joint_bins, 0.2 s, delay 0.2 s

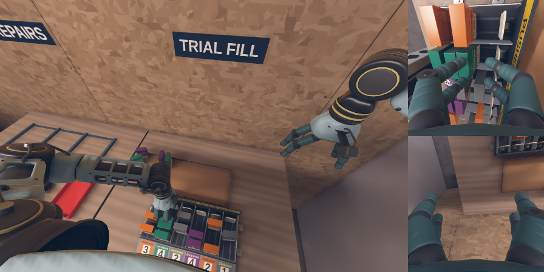R joints 99 50 -85 109 100 -99 -30, 441 -181 443, 0 0 -100, 0 100 0, 112, tips 19 -66 131, 19 66 131, -19 66 131, -19 -66 131. L joints 47 64 -93 125 -122 71 70, 257 216 128, -17 -1 -99, 98 6 -17, 27, tips 19 21 130, 19 -22 131, -19 -22 131, -19 22 131. Torso joints 938. Base. Head 17 49. Camera 128 23 785, 63 20 -75, 30 -95 0

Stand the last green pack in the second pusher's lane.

128 128 128 128 128 128 128 255 128 128 128 128 128 128 128 128 128 128 128 128 134 128 131 114 135 125 84 61 128 128 128 128 128 128 128 128 128 128 128 128 128 128 128 128 128 128
